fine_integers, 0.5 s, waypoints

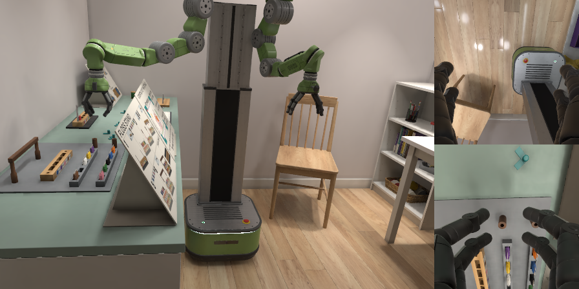R 356 -626 147, -1 0 -100, -1 100 0, 40, tips 18 -28 146, 18 28 146, -18 28 147, -18 -28 147. L 353 293 174, 0 0 -100, 0 -100 0, 126, tips 18 74 147, 18 -74 147, -18 -74 147, -18 74 147. Base. Camera 1753 -321 502, -93 14 -33, 13 99 6
35579,-62637,14694,84,-31316,39,4039,1842,-2823,14628,1842,2816,14649,-1842,2829,14669,-1842,-2839,14677,35265,29345,17449,-31389,12,12,12610,1842,7401,14657,1842,-7409,14653,-1842,-7409,14653,-1842,7409,14653,0,0,0

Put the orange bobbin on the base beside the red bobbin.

48797,-54569,7710,224,-31381,5,4021,1842,-2812,14628,1842,2852,14648,-1842,2838,14663,-1842,-2848,14671,35252,29348,17457,-31390,11,18,12610,1842,7402,14656,1842,-7410,14652,-1842,-7410,14652,-1842,7410,14652,17,-1,1
